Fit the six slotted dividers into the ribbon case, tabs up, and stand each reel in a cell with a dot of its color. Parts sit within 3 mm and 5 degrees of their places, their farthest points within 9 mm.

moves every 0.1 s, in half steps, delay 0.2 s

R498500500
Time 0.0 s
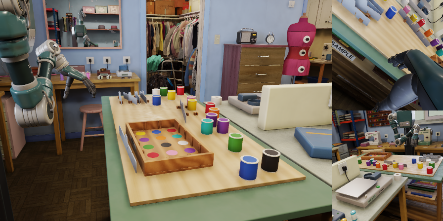C516 R406566525501600500595499532096t515488623i521606624m504606625r487607622l472604602e394561448

hold
Ri501500500r500489501l500498501
Ri502500500m501500500r500458494l502476507
Ri502500500m502500500r502437467l506446496
Rm502500500r503451448l507440468
Rl505463455
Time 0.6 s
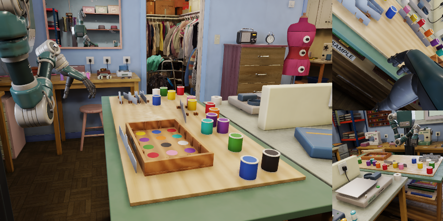C516 R406566525501600500595499532096t515488623i523605624m505606625r487576620l473588608e394561448

Rl501490465
Rl500500486
Rr500500495l500501494
B502504501
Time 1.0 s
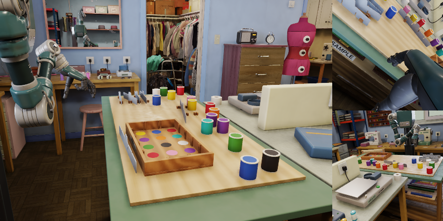C516 R406566525501600500595499532096t515488623i523606624m506606625r490540571l478538564e394561448

B507513503
B513525506
B520538509
B525548512
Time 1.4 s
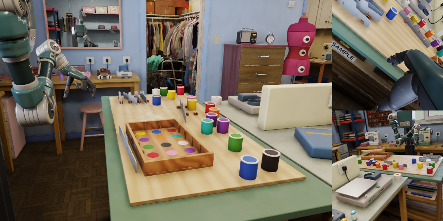C516 R406565528501600500594499533096t515488623i523606624m506606625r490540566l479539560e395561450

B528554514
B529556515
B529555514
B527552513
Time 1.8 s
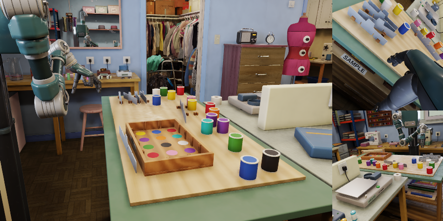C516 R407566553501600500593499536096t515488623i523606624m506606625r490540566l479539560e398561472

B523544511
B518534509
B512522505
B505510502
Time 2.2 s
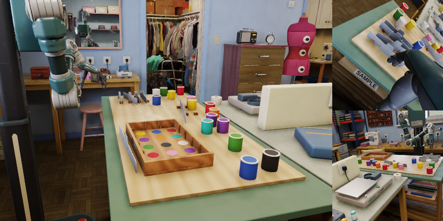C516 R407566578501600500592500539096t515488623i523606624m506606625r490540566l479539560e401561497

hold
hold
hold
hold
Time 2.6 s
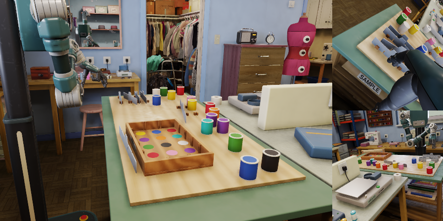C516 R406566582501600500592499540096t515488623i523606624m506606625r490540566l479539560e401562504

hold
R500500502
hold
hold
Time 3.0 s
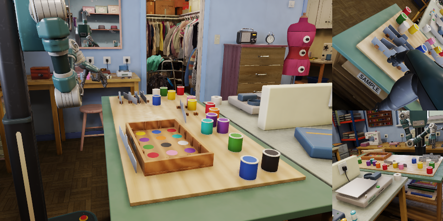C516 R406566582501600500592499540096t515488623i523606624m506606625r490540566l479539560e401561504

R498498500
R498496500
hold
hold
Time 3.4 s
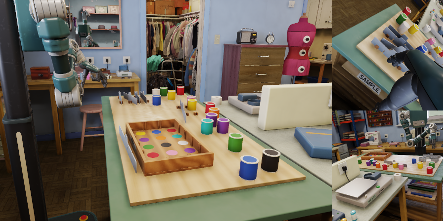C516 R407566582501600500592499540096t515488623i523606624m506606625r490540566l479539560e401561504

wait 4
R498500498
hold
hold
hold
R522490492500502500500t500505501i500491501m500494500e501500496
R548480482500506498500t500511501i500486501m500489500e504502490
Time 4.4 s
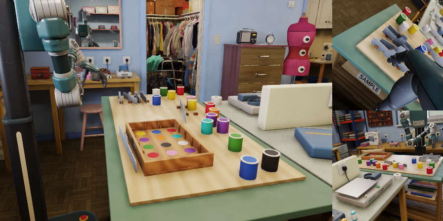C516 R406565582501600500592499540096t515488623i523606624m506606625r490540566l479539560e401561504

R574482470500508498500t500511501i500487500m500488500e525504482
R594490463501510496500t500513500i501489500m500488500e549506474
R604496459501510496500t500512500i501488500m500488500e571502466
R606498460501510496500t500512500i500487500m500488500e580498461
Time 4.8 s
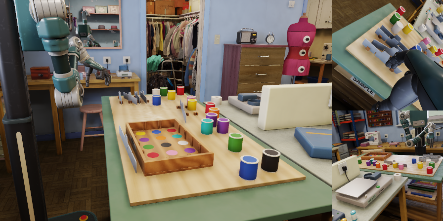C516 R415562578501600500593499537081t515498624i523592625m506596625r490540566l479539560e403562502

R604500461501510496500t500512500i500488500m500488500e572494460
R604500461501510496500t500511500i500488500m500488500e556496459
R602500461501510496500t500510500i500488500m500488500e546494459
R602500461501510496500t500509500i500489500m500488500e554490457
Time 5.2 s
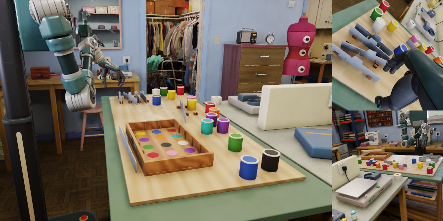C516 R438562570504600501595496530052t515512624i524577625m506581625r490540566l479539560e418562494

R602500461501512496500t500510500i500495500m500489500e556486457
R604500461501512496500t500510500i500496500m500495500
R602500461501510496500t500502499i500497499m500498499
R602500461501510496500t501513496i499491498m500492497r500501498l500500498
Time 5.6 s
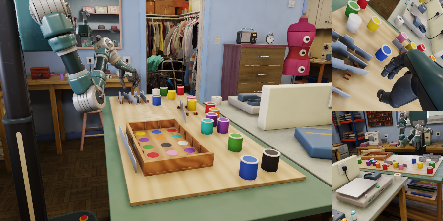C516 R460562561506600501597494523025t515525624i524564626m506566626r490540566l479539560e429560486

R602500461501510496500t500503500i499500500m500498500r500501500l501500500e523490474
R602500461501510496500t501508498i499497499m500497499r500500499l500500499e524488478
R602500463501510494500t499495502i500504501m500503501r500500501l500500501e530484479
R602500461501512494500t499497501i501503501m500502501e534482480
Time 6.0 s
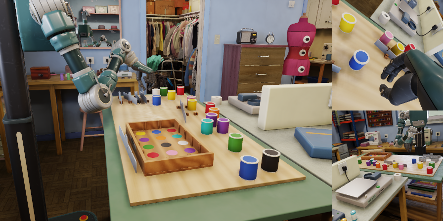C516 R482562553508600501598492516008t516535623i523558624m506559624r490541565l479539559e435557479

R602502461501512496500e534480481
R600502463501510496500
R591502467501508496500
R578504471501508496500
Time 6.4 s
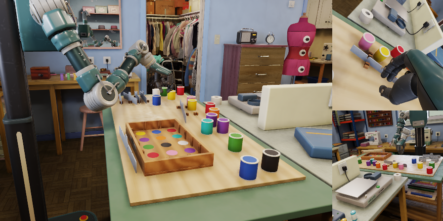C516 R504562544510599501599490508015t515532624i524562625m506562625r490541566l478539560e442554475

R556506479501506496500
R533510487500504498500
R513506494
hold
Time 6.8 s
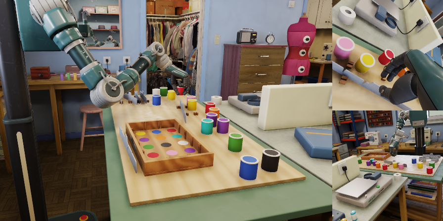C516 R521563538512599501599488502015t515532624i524562626m506562625r490541566l478539560e447550473

hold
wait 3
R495498503
hold
hold
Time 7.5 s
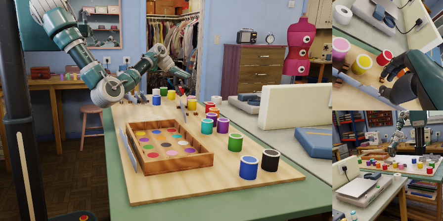C516 R523564537513599501599487502015t515532624i524562626m506562625r490541566l478539560e448550473

hold
R496532501498500498500
R494562501
R492566501
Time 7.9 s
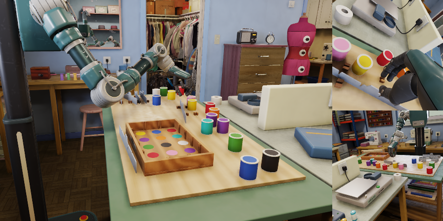C516 R523564537512599501599488502015t515532624i524562626m506562625r490541566l478539560e447550473

R496542499
R498524500
R498512502
R498506502500502500500
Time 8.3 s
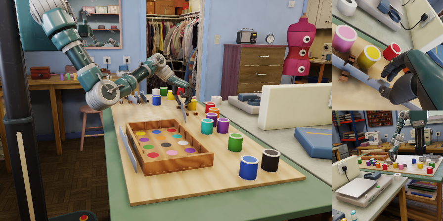C516 R522575537513599500599487502015t515532624i524562626m506562625r490541566l478539560e443553472

hold
hold
hold
hold
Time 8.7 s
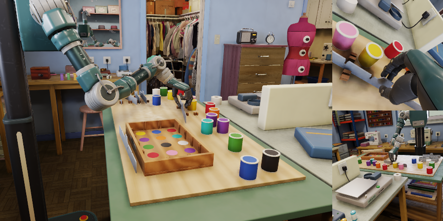C516 R523577537513599500599487501015t515532624i524562626m506562625r490541566l478539560e443553472

Rt500502500i500497500m500497500
R496500499t500504500i500494500m500495500
Rm500495500
Rt500504500i500494500m500495500
Rt500503500i500494500m500495500
Rt500503501i500495500m500495500
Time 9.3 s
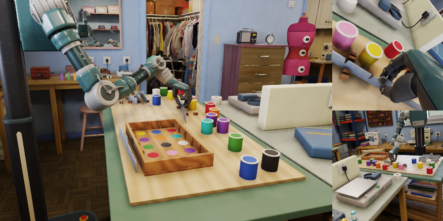C516 R522577537513599500599487501006t515536624i524556626m506557625r490541566l478539560e442553472

Rt500504500m500496500
R498496500t500503499i499497499m500499499
R498472500t501507497i498496498m500498498r500500498l500500498e513492496
R498444500t501511495i498494497m500496497r500500497l501500497e523486496
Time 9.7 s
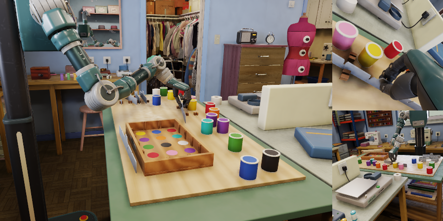C516 R522577537513599500599487501000t515537625i524552626m506553626r490541566l478539560e442553472

R496416489500496498500
R493406470500494500500t502511497i499494498m499495498r500500497l501501497
R488418439500492500500r500500497
R482444414500492500500r500500497l500500498
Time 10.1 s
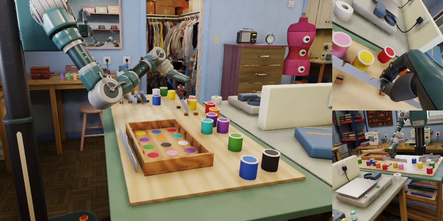C516 R522565535514599500599486503000t515538624i524551625m507553625r490540563l479539557e446551471

R480470395500492500500r500500497l500500498
R481484389500490500500
R481494389500490502500t501511496r500501497l500501498
R479498389500492502500
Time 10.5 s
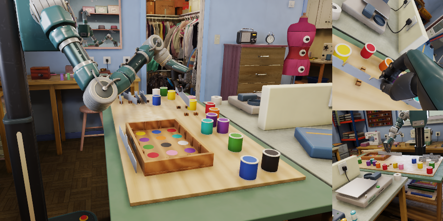C516 R519554517514599501599486508000t515539624i524551626m506553625r490540560l479540554e445548457

R478500391500492500500
R478500391500492500500r499501499l500501499
R479500389500492500500
R479498389500492500500
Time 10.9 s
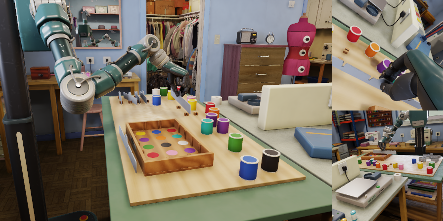C516 R515554494513599502598487515000t515539624i524551626m506553625r491541557l479541552e434542434

R479498389498492500500r500501499
R479498389498492500500
R479502389500492500500
R480508391500492500500
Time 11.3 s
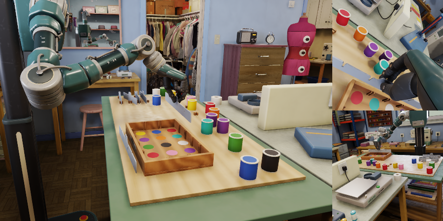C516 R511554470513599503597487521000t515539624i524551626m506553625r490542556l478542551e419533417

R483516402500494500500
R484522418500494500500
R489528447
R494528475498498500500
